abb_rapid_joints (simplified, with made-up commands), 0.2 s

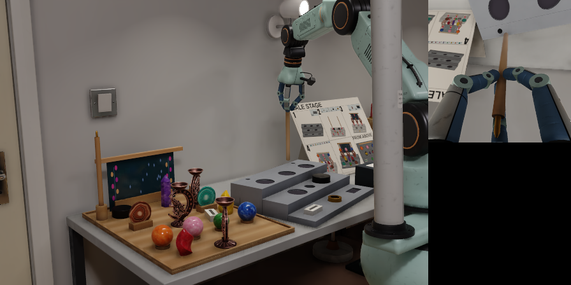R joints 17 36 62 -1 65 -80, 636 -195 288, 20 -9 -98, 45 89 1, 9, tips 0 -9 146, 12 7 146, -13 8 146. Torso joints 319. Base. Camera -583 952 469, 81 -55 -18, -56 -83 -2
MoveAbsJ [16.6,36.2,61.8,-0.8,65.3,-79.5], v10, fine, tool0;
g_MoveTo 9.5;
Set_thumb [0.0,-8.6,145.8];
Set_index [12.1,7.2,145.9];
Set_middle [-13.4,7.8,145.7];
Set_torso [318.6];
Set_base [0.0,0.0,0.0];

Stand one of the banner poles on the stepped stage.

MoveAbsJ [18.1,36.8,61.4,-1.3,65.2,-78.9], v150, fine, tool0;
g_MoveTo 0.0;
Set_thumb [0.0,-1.8,142.1];
Set_index [2.2,2.1,140.9];
Set_middle [-4.6,2.6,141.6];
